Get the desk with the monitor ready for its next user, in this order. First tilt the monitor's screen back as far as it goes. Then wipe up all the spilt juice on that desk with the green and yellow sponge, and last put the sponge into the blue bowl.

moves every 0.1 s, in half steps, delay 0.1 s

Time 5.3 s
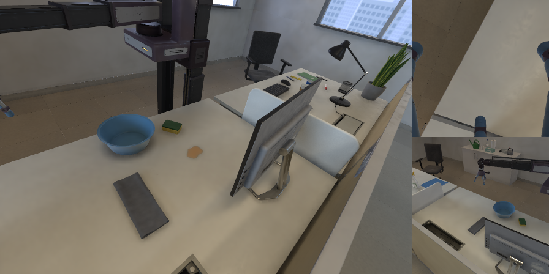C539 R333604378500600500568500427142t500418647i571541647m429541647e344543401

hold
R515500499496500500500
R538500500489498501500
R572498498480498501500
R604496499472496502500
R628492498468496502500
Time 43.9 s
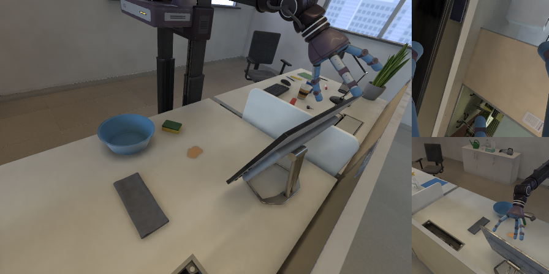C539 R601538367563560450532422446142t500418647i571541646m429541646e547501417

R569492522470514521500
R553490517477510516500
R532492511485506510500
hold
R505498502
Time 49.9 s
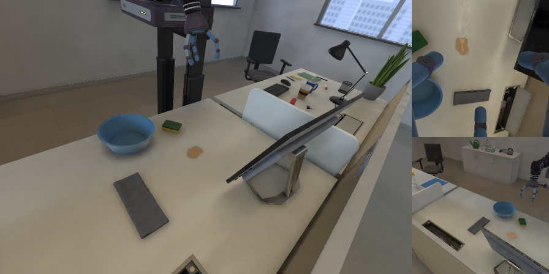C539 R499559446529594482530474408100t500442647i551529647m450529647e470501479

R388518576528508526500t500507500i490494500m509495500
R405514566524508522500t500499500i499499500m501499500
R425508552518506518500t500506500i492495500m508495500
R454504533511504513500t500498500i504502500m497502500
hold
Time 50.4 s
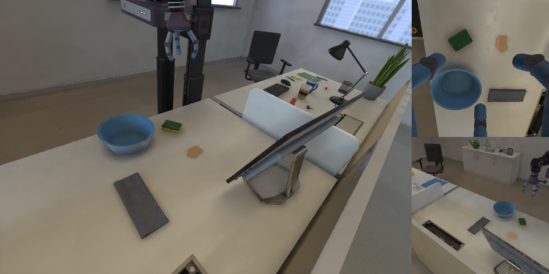C539 R481562459515599495528491404086t500447647i544525647m456525647e462501485

hold
hold
hold
hold
R500504500
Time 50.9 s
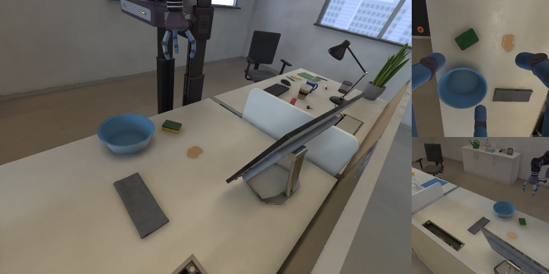C539 R480562460513599496528493404095t500444647i548528647m452528647e461501485

R500512500e499512498
R500522500e499522498
R500532500e499532498
R500542500e499542498
R500552500e499550498
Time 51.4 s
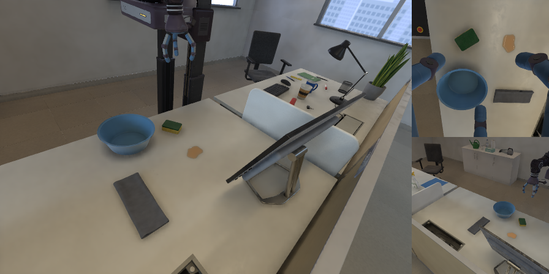C539 R480566460513599496528493404095t500444647i548528647m452528647e462505485

R500560500e499558498
R500570500e501560497
R498576501e503562496
R498576501e501562497
R500576500e501562497
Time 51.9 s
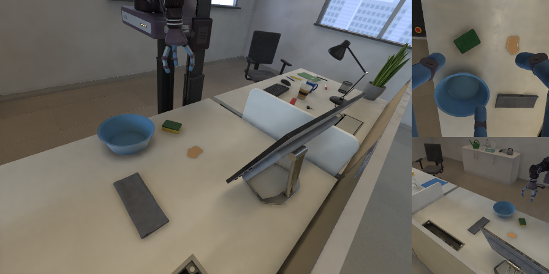C539 R480578460513599497528493404095t500444647i548528647m452528647e462517485

R500574500e501562497
R500574500e501562497
R500574500e499562498
R500576500e501562497
R500574500e499562498
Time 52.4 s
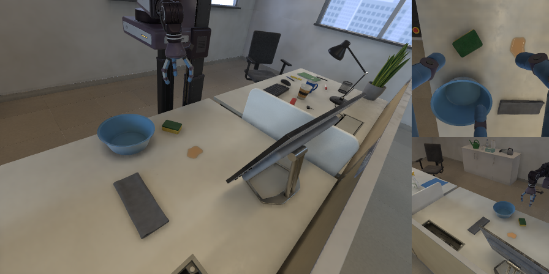C539 R480591460513599497528493404095t500444647i548528647m452528647e462530485

R500574500e499562498
R500574500e499562498
R500574500e499562498
R500574500e499562498
R500574500e499562498
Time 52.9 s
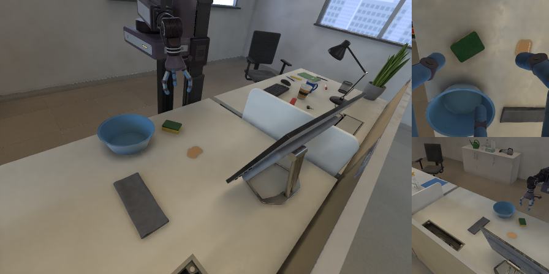C539 R480603460513599497528493404095t500444647i548528647m452528647e462542485

R500574500e499562498
R500574500e499562498
R500574500e499562498
R500576500e499562498
R500576500e499562498
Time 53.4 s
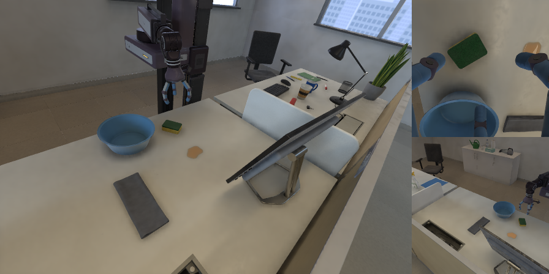C539 R480616460513599497528493404095t500444647i548528647m452528647e462555485

R500574500e499562498
R500576500e499562498
R500574500e499562498
R498576501e499562498
R498574501e499562498
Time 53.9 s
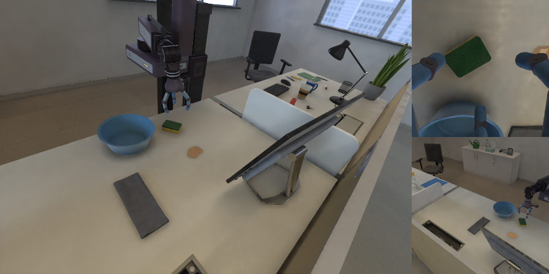C539 R480628460513599497528493404095t500444647i548528647m452528647e462567485

R500574500e499562498
R500570500e499562498
R500562500e497562499
R500552500e497552499
R500538500e497538499
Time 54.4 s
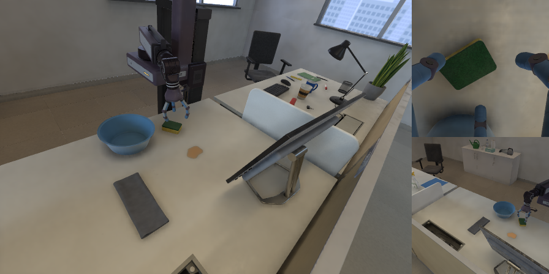C539 R480640460513599497528493404095t500444647i548528647m452528647e461579485

R500524500e499524498
hold
hold
hold
hold
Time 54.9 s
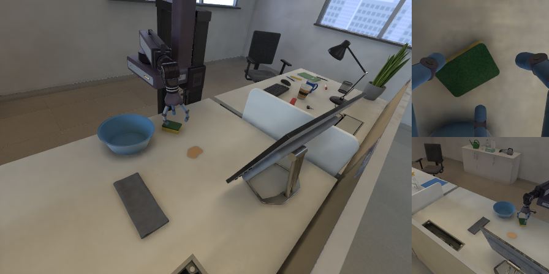C539 R480643460513599496528493404095t500444647i548528647m452528647e461582485

R500502500
R500514500e499514498
R500532500e499532498
R500552500e501548497
R500564500e501558497
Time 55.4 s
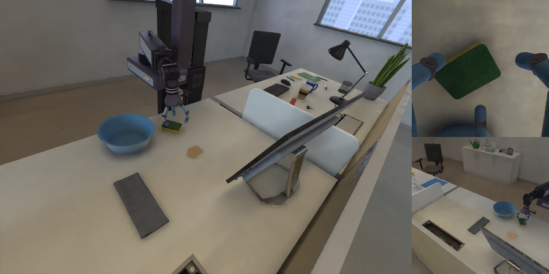C539 R480647460513599496528493404095t500444647i548528647m452528647e461586485

R500564500e499562498
R500554500e499554498
hold
hold
hold
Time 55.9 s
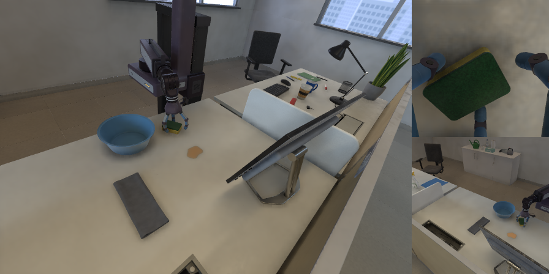C539 R480656460513599496528493404095t500444647i548528647m452528647e461595485

hold
R504500500501502497500t500503500i498499500m502499500
R511500499500502496500i496498500m503498500
Rt500507500i492496500m507495500
Rt500504500i497498500m503498500
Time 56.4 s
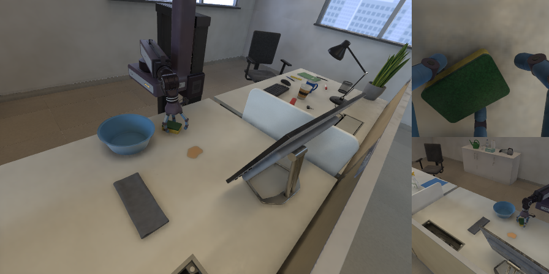C539 R481656460515599496527492404088t500448647i545526647m455526647e462595485

Rt500508500i494497500m506496500
Rt500511500i491495500m509495500
Rt500512500i490494500m510494500
Rt500502500i498499500m503499500
Rt500506499i493496499m508495499
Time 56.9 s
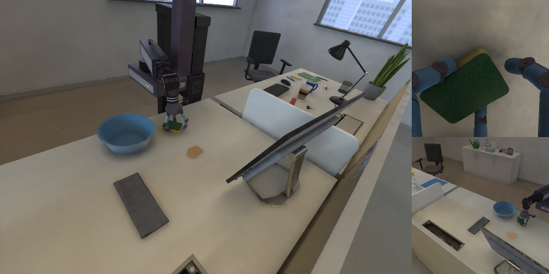C539 R481656460515599496527492404067t500459647i535520647m463522647e462595485

Rt500507498i492496498m509494498
hold
Rt500507499i495497499m508494498
Rt500507499
Ri497498499
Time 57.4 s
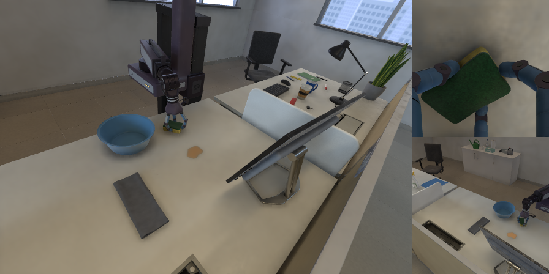C539 R481656460515599496527492404055t500463646i529517645m469520646e462595485

Rt500506499i496498499m506495498
Rm506495499
R502500499t500504499i498499500m504496499
R513498489497504495500t500503500i500500501m503497500
R524494480494510487500t500502500i501500501m502497500
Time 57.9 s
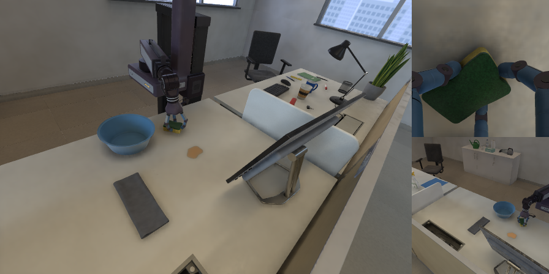C539 R482656459516599496527492404053t500465646i528517646m469519646e462595485

R537490466490518478500m502497500
R546484458489524472500t500502500m502497500
R546482449488528470500i501500500
R542478440486530471500m502497500
R533478431485532474500m502497499
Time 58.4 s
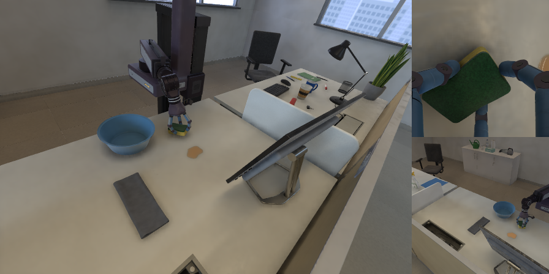C539 R490653451530594486510482402057t500463647i530517646m468521647e462595483

R522476422484536477500
R513476416482538477500m502497499
R505474409481542480500
R499472405481542480500t500502499
R495470402481542478500
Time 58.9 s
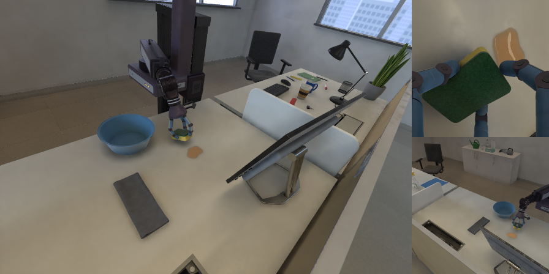C539 R494649434537586467481472406058t500463647i531518646m467521647e461595478

R493466403482542477500
R493466408482540477500t500505499i498499499m504496499
R493468421485534478500t500507499i495497499m507494498
R495474438488526484500t500508499i494497499m508493498
R496482460490516489500t500506499i496498499m507494498
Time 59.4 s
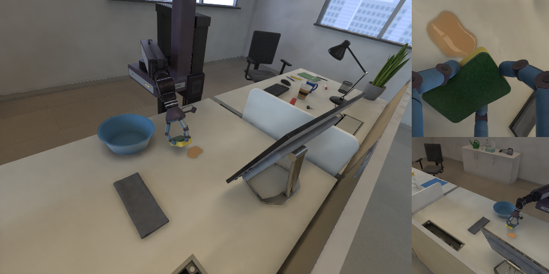C539 R492642416539576448454467417054t500464647i528516646m469520647e460595472

Ri498499500m505496499
Rt500503499m503496499
Ri500499500m503497499
Rt500502500i501500500m502497500
hold
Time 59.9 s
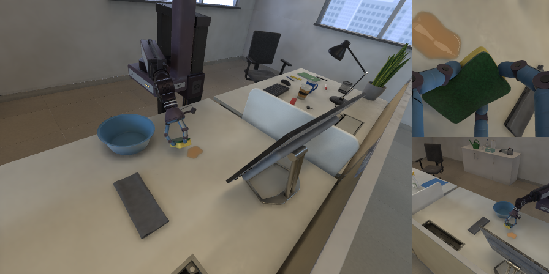C539 R492641413538574445450466420054t500464647i529516646m469520647e460595471

Rm502497500
R500510500e500510500
R500524500t500503499m502497499e500524500
R500538500e500538500
R500538500e500538500
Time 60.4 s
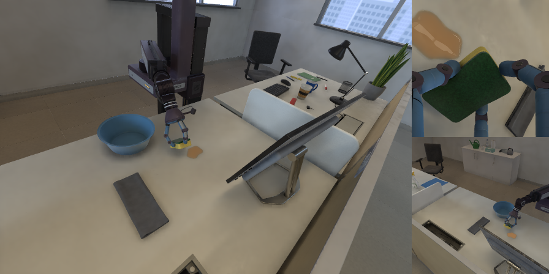C539 R492644413538574445451466420057t500463647i530517646m468521647e460598471

R500526500
hold
hold
hold
R504510494506500504500
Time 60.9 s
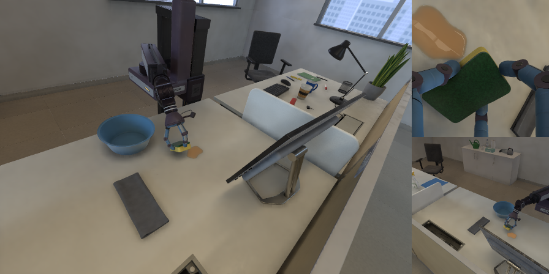C539 R492647413538574445451466420057t500463647i530517646m467521647e460601471

R506520490512500507500
R512528483517500512500
R513530480520500513500
R515530480520500515500
R515528481520500515500
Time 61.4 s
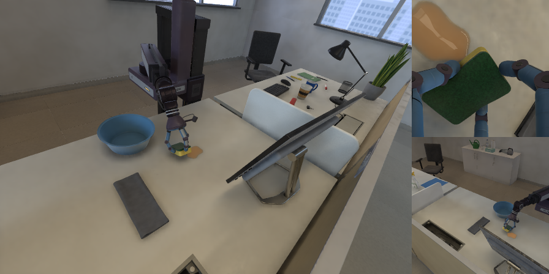C539 R494652411533582453453471417057t500463647i530517646m467521647e465601463

R520526486518500514500
R527520496517500512500
R538514510
R548506526
R555502536
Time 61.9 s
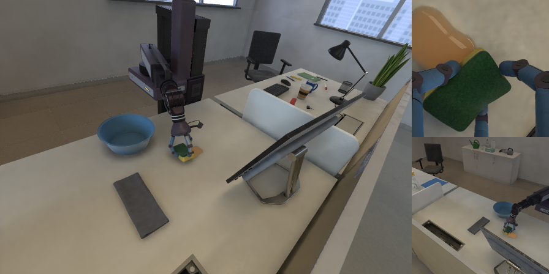C539 R500656411527588461455476414057t500464647i530517646m468521647e473601458

R558500541
R560500542
R560500542
R560500542
R560500542
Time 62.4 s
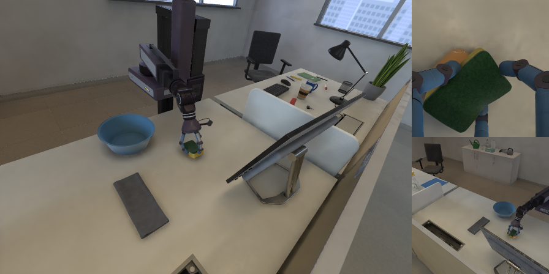C539 R511656419527588462455476414057t500464647i530517646m468521647e482601464

R560500542
R559500540
R555500527
R543500510
R515500490
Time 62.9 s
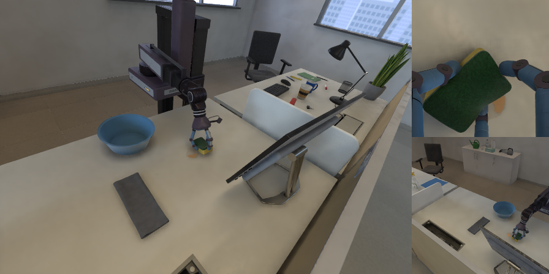C539 R522656425527588462455476414057t500464647i530517646m468521647e491601470

R483500475
R458498463
R444498458
R440500458
R438500459
